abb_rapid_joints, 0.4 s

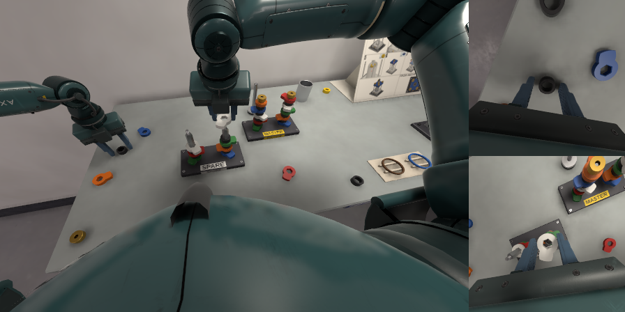R joints 110 24 -95 114 88 -89 -81, 422 -52 169, 34 -6 -94, -18 -98 0, 37. L joints 106 47 -124 89 -78 68 56, 508 298 16, 1 0 -100, 34 -94 0, 46. Torso joints 358. Base. Head -11 53. Camera 102 -15 427, 58 -12 -80, -20 -98 0
T_ROB_R: MoveAbsJ [109.5,24.2,-94.5,114.1,87.9,-89.4,-80.6], vmax, fine, tool0;
T_ROB_R: g_MoveTo 36.6;
T_ROB_L: MoveAbsJ [105.8,47.3,-124.3,88.6,-78.4,67.7,56.1], vmax, fine, tool0;
T_ROB_L: g_MoveTo 46.0;
Set_torso [357.8];
Set_base [0.0,0.0,0.0];
Set_head [-11.4,53.4];

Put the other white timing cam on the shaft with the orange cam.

T_ROB_R: MoveAbsJ [108.0,24.2,-95.7,114.8,85.9,-88.5,-79.6], vmax, fine, tool0;
T_ROB_R: g_MoveTo 0.0;
T_ROB_L: MoveAbsJ [105.8,47.3,-124.3,88.6,-78.4,67.7,56.0], vmax, fine, tool0;
Set_base [-0.2,-0.1,0.0];
Set_head [-11.5,53.2];
